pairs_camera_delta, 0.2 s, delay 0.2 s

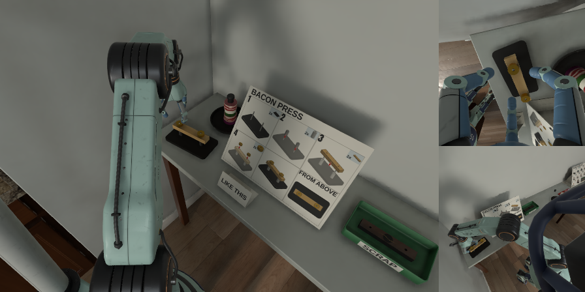R -159 -123 1004, 2 65 76, 100 -8 5, 70, tips 0 -43 146, 38 21 147, -38 22 146. Base. Camera 811, -1 -65 -76

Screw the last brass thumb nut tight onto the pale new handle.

position x=+0 y=-4 z=-64 rotation rx=-0.5 ry=-0.4 rz=+0.3 grip=-1 thumb thumb_x=+0 thumb_y=+0 thumb_z=+0 index index_x=-1 index_y=+1 index_z=+0 middle middle_x=+0 middle_y=+0 middle_z=+0 | base forward=+0 left=+0 turn_left=+0.0
